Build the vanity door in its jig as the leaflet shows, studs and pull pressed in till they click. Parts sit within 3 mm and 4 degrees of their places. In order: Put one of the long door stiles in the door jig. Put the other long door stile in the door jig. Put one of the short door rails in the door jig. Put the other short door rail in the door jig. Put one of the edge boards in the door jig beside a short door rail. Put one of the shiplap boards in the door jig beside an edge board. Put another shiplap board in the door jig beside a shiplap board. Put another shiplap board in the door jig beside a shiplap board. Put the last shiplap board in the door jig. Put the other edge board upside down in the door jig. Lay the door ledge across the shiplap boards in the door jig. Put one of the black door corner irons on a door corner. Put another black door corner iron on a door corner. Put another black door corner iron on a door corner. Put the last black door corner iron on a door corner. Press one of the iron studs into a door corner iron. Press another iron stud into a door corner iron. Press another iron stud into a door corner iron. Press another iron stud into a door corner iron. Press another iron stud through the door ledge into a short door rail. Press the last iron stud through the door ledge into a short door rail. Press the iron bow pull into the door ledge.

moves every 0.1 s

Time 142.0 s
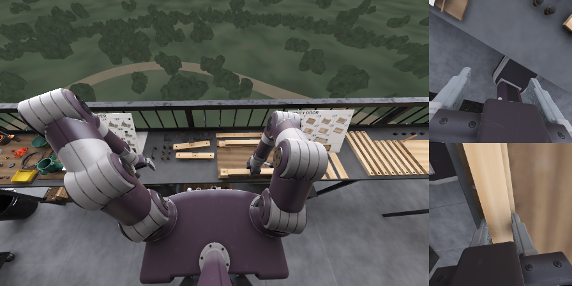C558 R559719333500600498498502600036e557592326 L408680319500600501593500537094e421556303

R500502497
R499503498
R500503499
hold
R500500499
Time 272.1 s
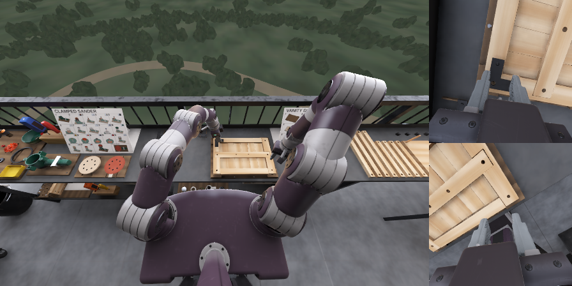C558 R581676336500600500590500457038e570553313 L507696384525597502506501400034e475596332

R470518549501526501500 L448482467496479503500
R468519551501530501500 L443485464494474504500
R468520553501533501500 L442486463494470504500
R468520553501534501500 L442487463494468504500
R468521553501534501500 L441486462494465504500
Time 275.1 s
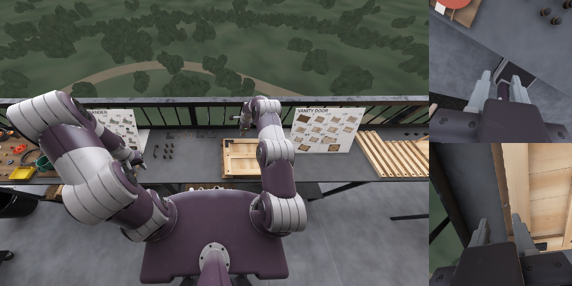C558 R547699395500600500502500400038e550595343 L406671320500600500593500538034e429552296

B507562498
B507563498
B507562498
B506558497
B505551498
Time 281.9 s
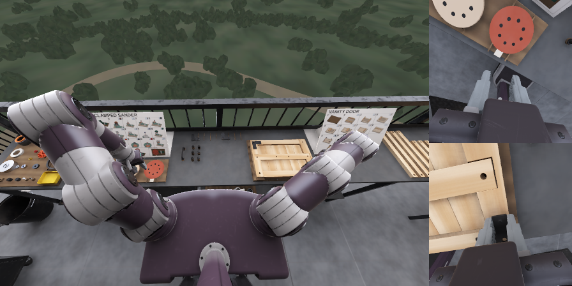C558 R654704338500600500600500503023e612599309 L407671320500600500593500538034e426552296

R494506499499501500500
R495506499
R498504499
R499501499
R499499499500500500511
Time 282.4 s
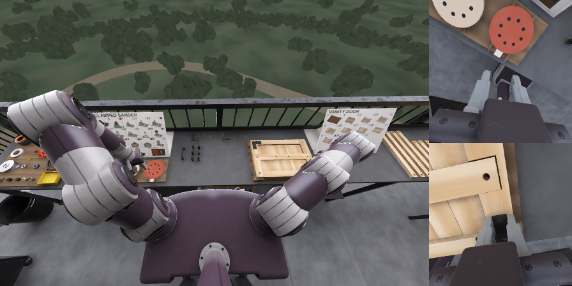C558 R653708338500600499600500502023e612601310 L407671320500600500593500538034e425552296

hold
hold
hold
hold
hold
R500492499 L504502504500498500504
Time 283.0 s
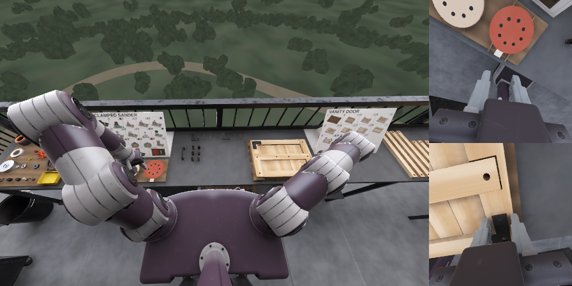C558 R652707338499600499600501502034e612601310 L407672321500600500593500538034e426552296

R498484498 L510504512500496500500
R492475497 L518508522501493499500
R483468496500501500500 L526511531501488498500
R467468494500504500500 L533514539501482498500
R452472491500507500500 L538516546502478498500
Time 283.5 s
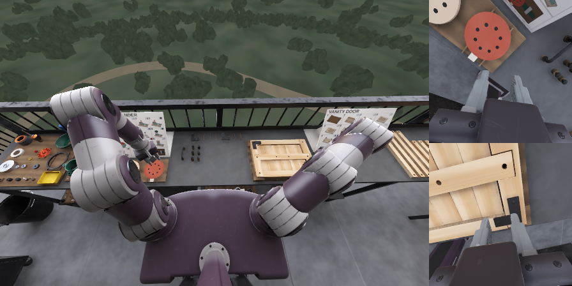C558 R642693336501600499600499498034e607585310 L421678337501600500581499558038e431557307

R444475489500508501500 L540517547501475497500
R442475488500509501500 L542517548501472495500
R441476487500510501500 L543517549501470495500
R441476487500511501500e470463498 L542517549500470495500e512514515
R442476488500510502500 L542517549499471495500
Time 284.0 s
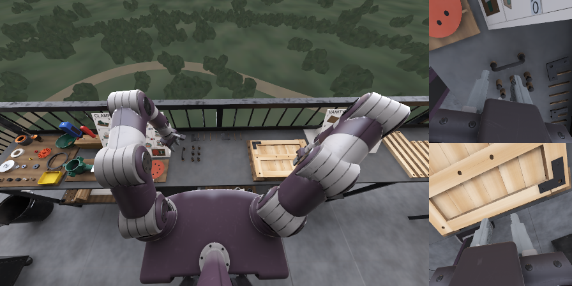C558 R612681330501600500598499480034e591563308 L443688363508600502540495591038e443571323

R445477489500509502500 L542517549498472495500
R449480489500508501500 L543518549498473496500
R458483491500505501500 L541517548499476496500
R470488493500503502500 L537515543499481497500
R481493495 L531512535499485497500
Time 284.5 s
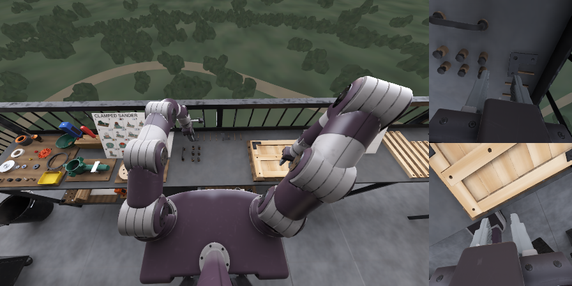C558 R591672326501600501595499470034e576550305 L465697388513599500498500600038e455592336

R491496497500501501500 L522508525500490498500
L513504516501495499500
L507501508
hold
hold
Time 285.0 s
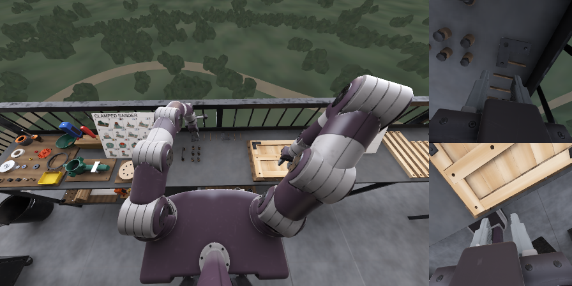C558 R589672325500600500595500469034e575549304 L470699394514599501491500600038e458601339

hold
hold
L498505500
L498512500500500499500
L498521499501500499500
L497525500
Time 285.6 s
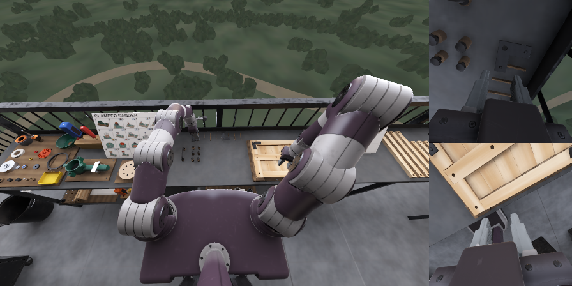C558 R589672325500600500595500469034e575549304 L470705395515599502491500600038e458605339

L498524500501500499500
L499520500
L499514499
L499510499
L499505499
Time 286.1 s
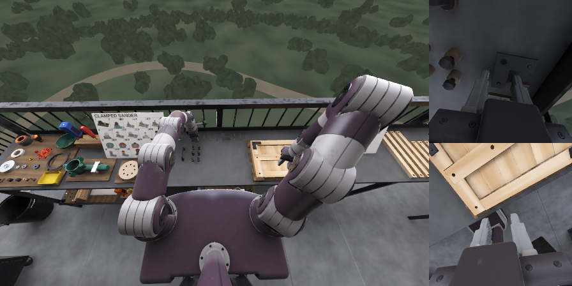C558 R589672325500600500595500469034e575549304 L469715395515599502491499600038e457615339

hold
L500500499
hold
L500500499500501500462
hold
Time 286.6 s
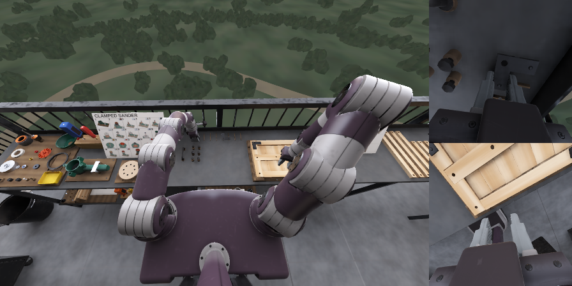C558 R589672326500600500595500469034e575549304 L469715395515599502492499600023e457616340

hold
hold
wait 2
L499493499
L500484499
R499499499 L503470499
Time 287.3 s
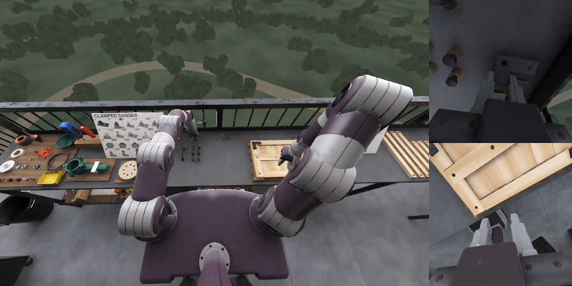C558 R589672325500600500595500469034e575549304 L469711395515599503492499600023e457612339

L506462497500502500500
L508471496501515501500
L508485496503528501500
L507494497504536502500
L506498497505538502500
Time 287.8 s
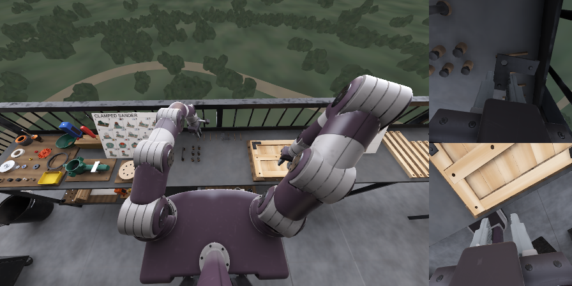C558 R589672325500600500595500469034e575549304 L474701394514599501535494594023e460601338

L506498497505538502500
L505498496505538502500
L505498497504539502500
L505499497504538502500
L505499497504538502500
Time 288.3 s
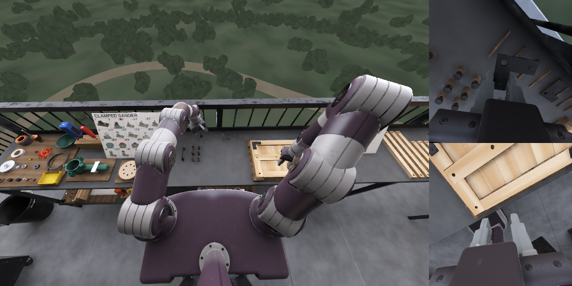C558 R589672325500600500595500469034e575549304 L477701393510599501588490546023e463601338

L505499497504538502500
L506499497503539502500
L506499497503538502500
L506500497503538502500
L506500497502538502500
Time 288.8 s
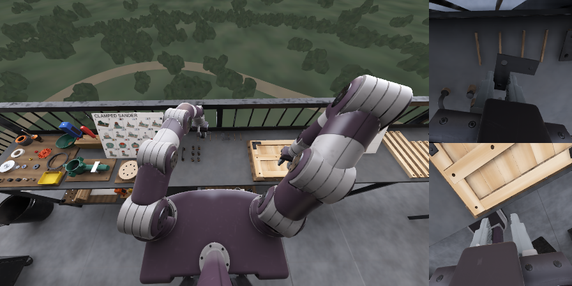C558 R589672325500600500595500469034e575549304 L480701392506600500597494475023e466601337

L506500497502538502500
L506499497502539502500
L506499497502538501500
L506500497502538501500
L507500496502539502500
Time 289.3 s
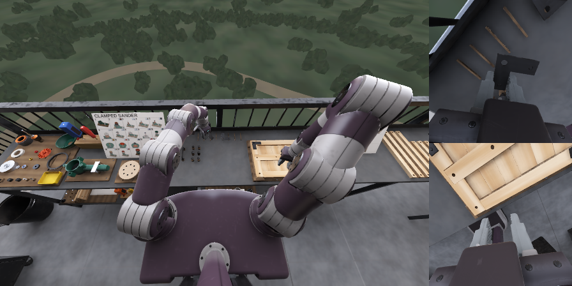C558 R589672325500600500595500469034e575549304 L484701390503600500554499416023e470602336

L507499496501537502500
L507499497500533501500
L507500497500527501500
L506500497501520501500
L504499498501513500500
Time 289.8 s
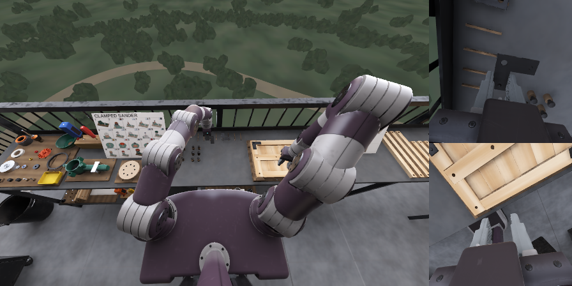C558 R589672325500600500595500469034e575549304 L488702389500600500506500400023e473602336

hold
L500499499500501500500
hold
hold
hold
B500499500
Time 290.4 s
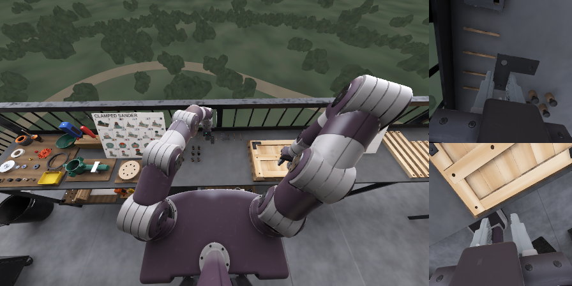C558 R589672325500600500595500469034e575549304 L489702389500600500503500400023e474603336

B500494500
B499487500
L501498499500501500500 B499480501
B499473501
L501499499500500500500 B499467501
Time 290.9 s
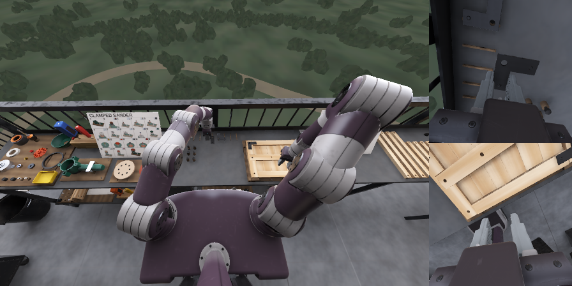C558 R590672325500600500595500469034e574549304 L489701389500600500502500400023e473602336

R501500499 B498462501
L501499499 B498457501
B498450501
B498445501
B498442501
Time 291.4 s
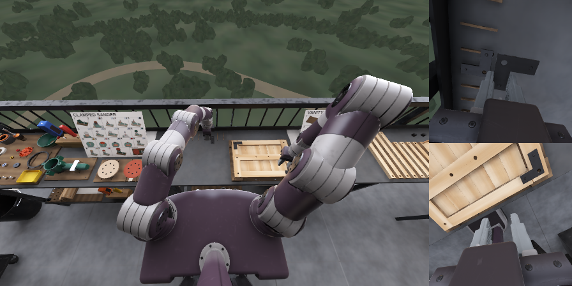C558 R589672325500600500595500469034e572549304 L489702389500600500503500400023e471602336

B498439501
B497435501
B497433502
B497432502
B497432501
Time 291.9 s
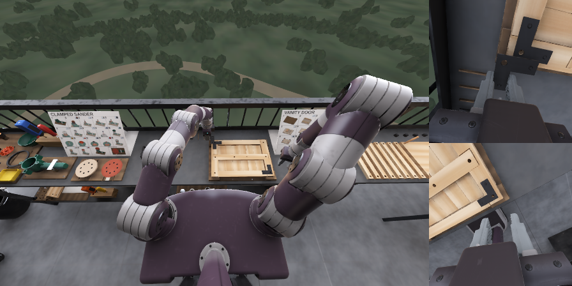C558 R589672325500600500595500469034e571549304 L488702389500600500503500400023e470602336

B497430501
B497430502
B497432502
B498434501
B498437501
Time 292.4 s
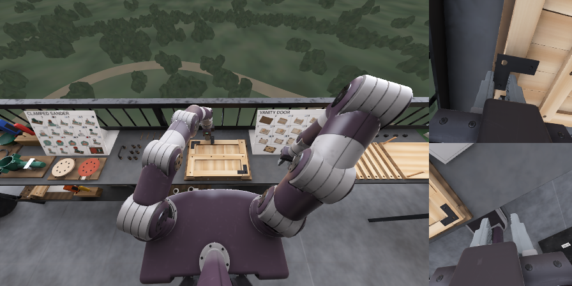C558 R589672326500600500595500469034e571549304 L488702389500600500503500400023e470603336

B498440501
B497444501
B498448501
B498453501
B498458501
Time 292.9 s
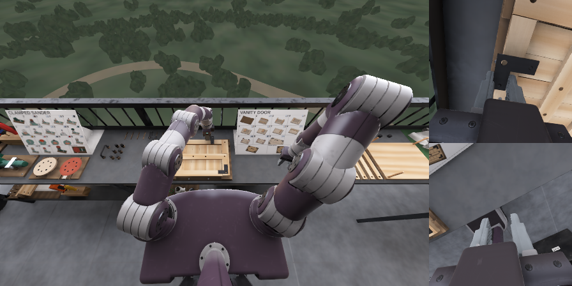C558 R589672325500600500595500469034e571549304 L488702389500600500503500400023e470602336

B498464501
B499469501
B499476501
B499483500
B500489500
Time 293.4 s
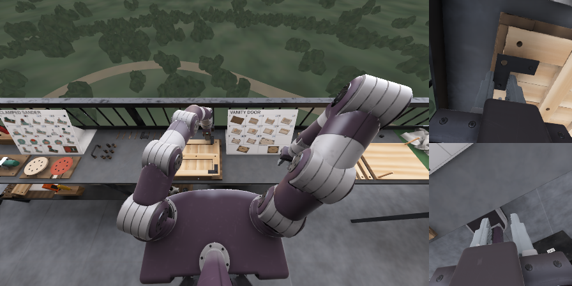C558 R588672325500600500595500469034e573549304 L488702389500600500503500400023e472602336

hold
hold
hold
hold
hold
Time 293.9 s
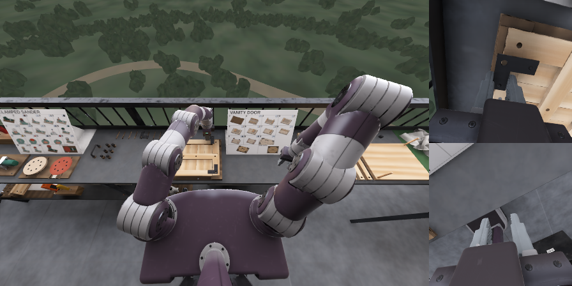C558 R589672325500600500595500469034e575549304 L489702389500600500503500400023e474602336

hold
hold
hold
L504501494500501500500
L510503489
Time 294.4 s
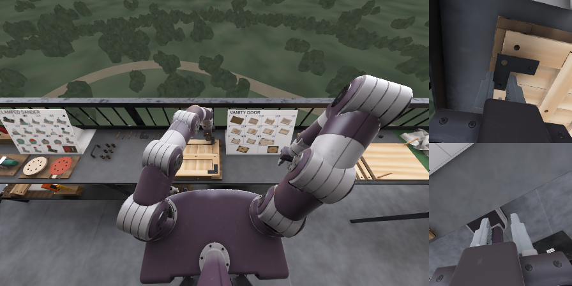C558 R589672325500600500595500469034e575549304 L490702388500600500502500400023e474602335

L512503488500502500500
L511503489
L506502493
L501500496
hold
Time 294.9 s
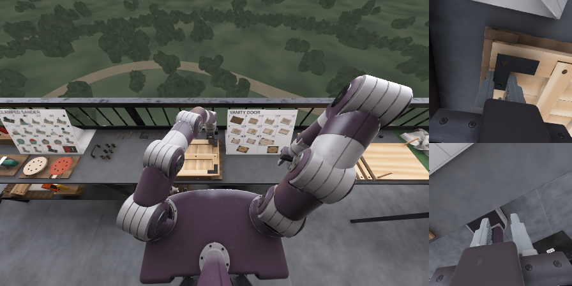C558 R589672325500600500595500469034e575549304 L494704384500600500500500400023e477602334

hold
L499503499
L499508499
L499508499
L499505500
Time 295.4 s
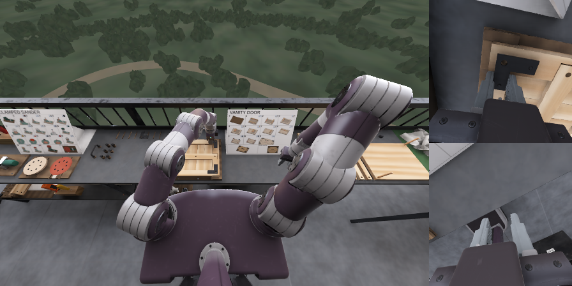C558 R589672325500600500595500469034e575549304 L494707384500600500500500400023e477604334

hold
L499500499501500500511
hold
hold
hold
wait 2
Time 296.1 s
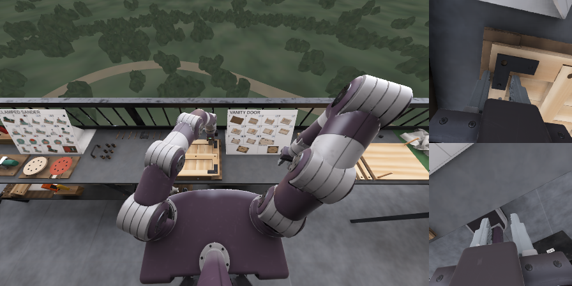C558 R589672325500600500595500469034e575549304 L494707385500600501500501400034e477605334

L500491499
L499483500500500500504
L497478505500496499500
L494478509501490499500
L493484511503478499500
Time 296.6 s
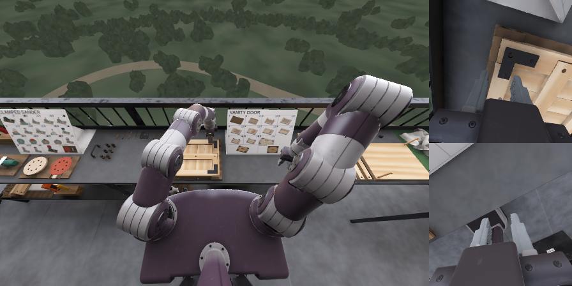C558 R589672325500600500595500469034e575549304 L493698388501600502512502401038e476599334

L494493510505466499500
L496498509506461498500
L496499509507461497500
L495499509507461496500
L494499510506461495500
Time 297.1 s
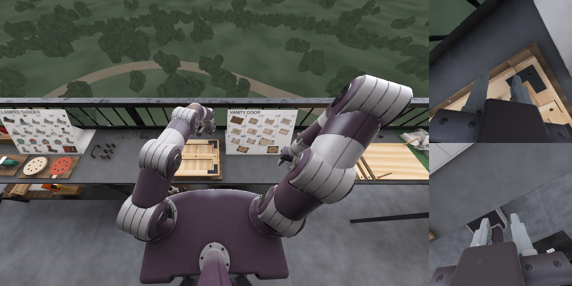C558 R589672325500600500595500469034e575549304 L490698393501599514575509435038e475597334

L494499510506461494500
L494499511506462493500
L494500511506466493500
L494500510505472494500
L495499507504480496500
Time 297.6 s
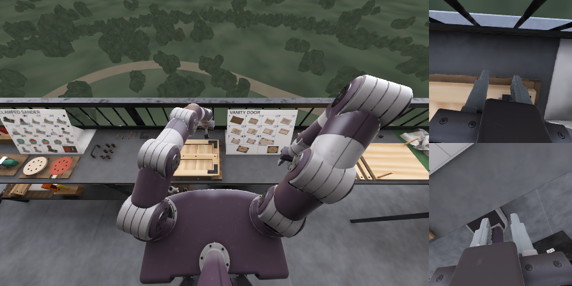C558 R589672325500600500595500469034e575549304 L488698399500597524600502492038e473598334

L497499505502488497500
L498499503501494498500
hold
hold
hold
B500502500
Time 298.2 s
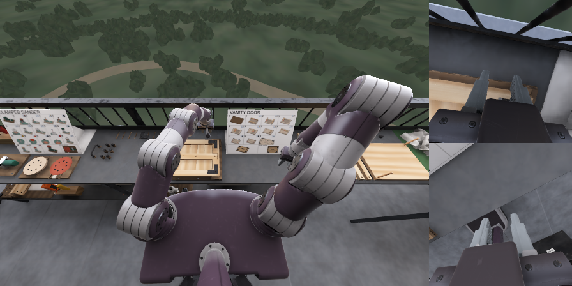C558 R589672325500600500595500469034e575549304 L487698401500597526600500500038e473598334

B500508500
B500516499
B500525499
B500534499
B500542499
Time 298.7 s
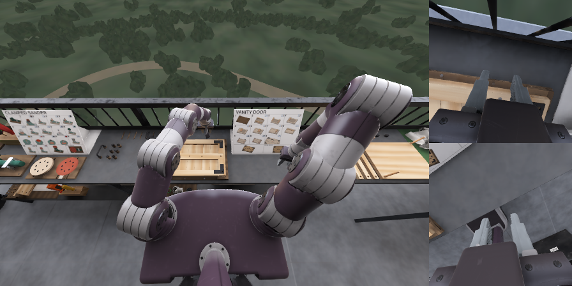C558 R588672325500600500595500469034e575549304 L486698401500597526600500500038e474598334

B500548499
B500554499
B500560499
B500564498
B500567498
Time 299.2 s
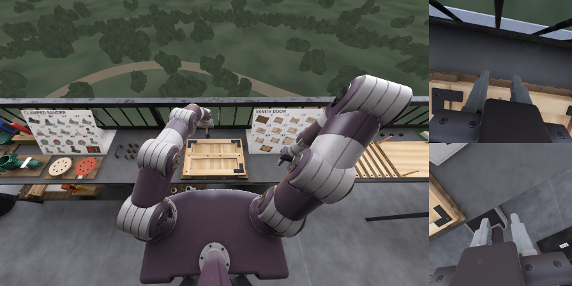C558 R589672325500600500595500469034e578549304 L487698401500597526600500500038e476598334

B500570499
B500569499
B500569498
B500569498
B500565498
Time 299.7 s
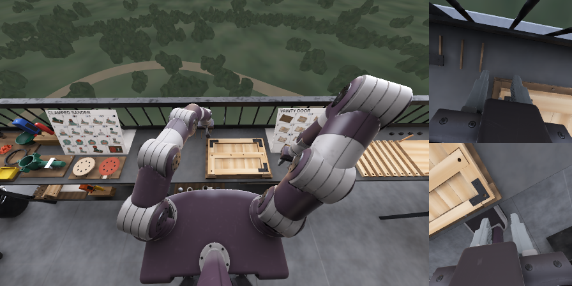C558 R589672325500600500595500469034e579549304 L487698401500597526600500500038e477598334

B500562498
B500558499
B500553499
B500546499
B500538499
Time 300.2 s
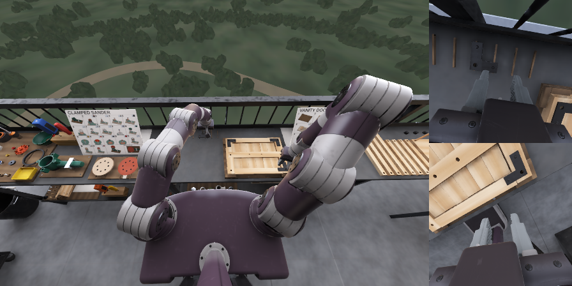C558 R590672325501600500595500469034e578549304 L488698401501597526600499499038e476598334

B500530499
B500522499
B500513500
hold
hold
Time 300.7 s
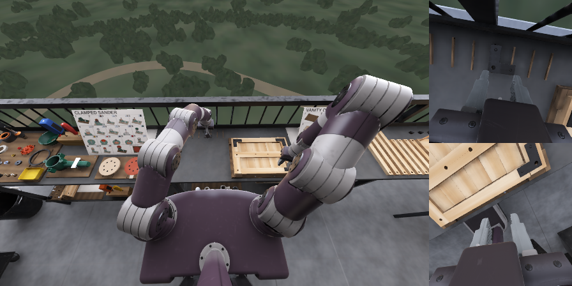C558 R590672325501600500595500469034e575549304 L488698401501597526600500499038e474598334

L501499500
L499499504
L495499508
L492499515500499500500
L492499520501498500500
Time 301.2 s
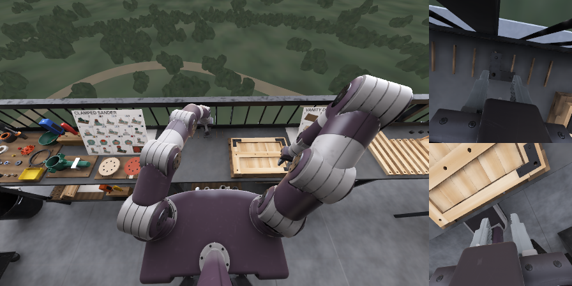C558 R589672325500600500595500469034e575549304 L485698406500597525600500501038e472602336

L494500517
L496499511
L497499504
hold
hold
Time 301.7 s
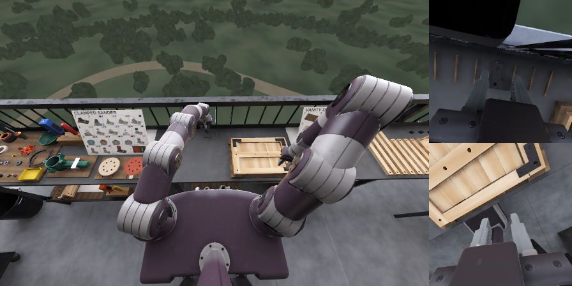C558 R589672325500600500595500469034e575549304 L484698410500597526600500501038e471607337

hold
hold
hold
L499499500
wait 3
L498504499
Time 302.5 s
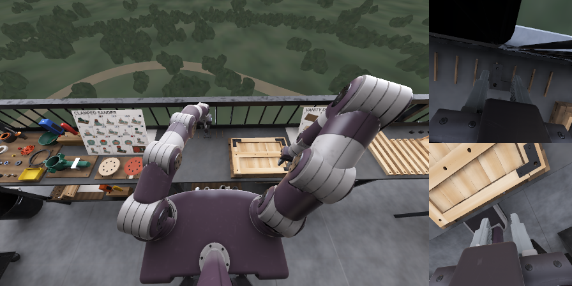C558 R589672325500600500595500469034e575549304 L484698410500596526600500501038e470607337

L497511499
L497520498500499500500
L497526498
L497524498
L497519499
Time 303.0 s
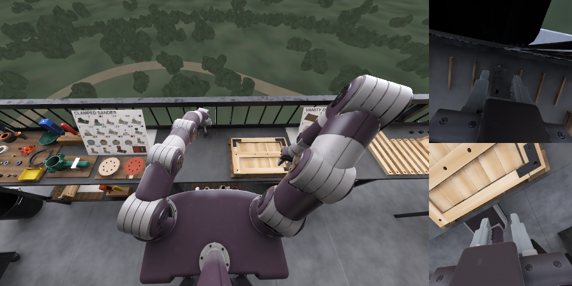C558 R589672325500600500595500469034e575549304 L483709410499597526600500502038e470617337

L498514499
L499510499
L499506498
hold
hold
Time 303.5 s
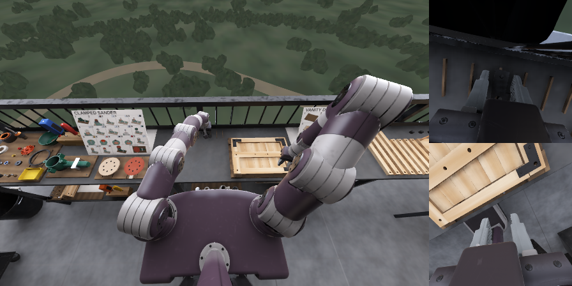C558 R589672325500600500595500469034e575549304 L482714410499597526600500502038e470623337

hold
L499499499500500500462
hold
hold
hold
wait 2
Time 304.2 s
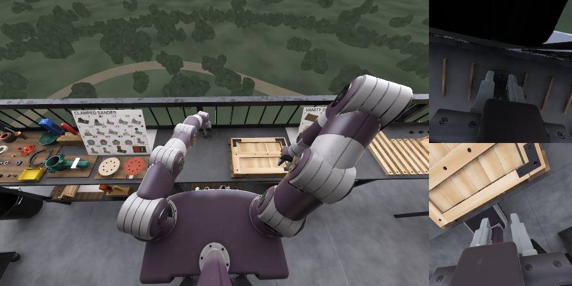C558 R589672325500600500595500469034e575549304 L482714410499597526600500502023e470623337

L500491499
L500482498
L503470494
L509464487
L521472471
